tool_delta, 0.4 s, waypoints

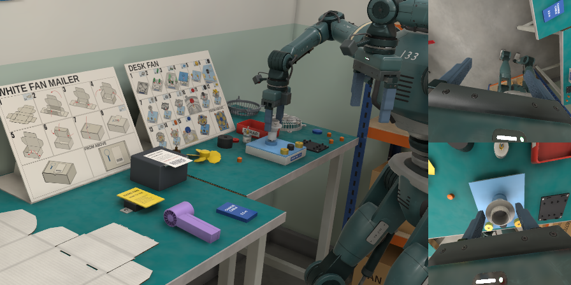R 235 581 1892, 1 100 1, 54 -1 84, 64. L 355 335 1259, 0 100 0, -28 0 96, 110. Base. Camera 679, 3 33 94, 100 -8 0

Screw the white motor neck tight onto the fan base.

R500500500501500402500 L500500500 B500500500
